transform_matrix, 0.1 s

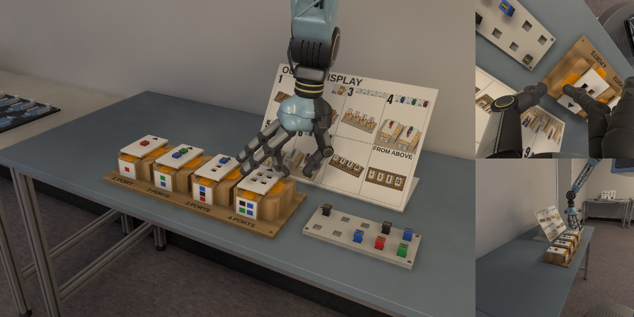R 606 -313 114, -5 4 -100, -78 62 6, 29, tips 0 -27 176, 30 124 157, 0 25 178, -30 124 157. Camera -120 -791 577, 66 60 -46, 68 -74 1
matrix: -0.626 -0.778 -0.050 0.606 -0.780 0.625 0.036 -0.313 0.004 0.061 -0.998 0.114; gripper: 0.029; thumb: 0.000 -0.027 0.176; index: 0.030 0.124 0.157; middle: 0.000 0.025 0.178; ring: -0.030 0.124 0.157

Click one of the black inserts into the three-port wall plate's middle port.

matrix: -0.363 -0.930 -0.051 0.615 -0.932 0.363 0.018 -0.338 0.002 0.054 -0.999 0.104; gripper: 0.030; thumb: 0.000 -0.027 0.175; middle: 0.000 0.026 0.179
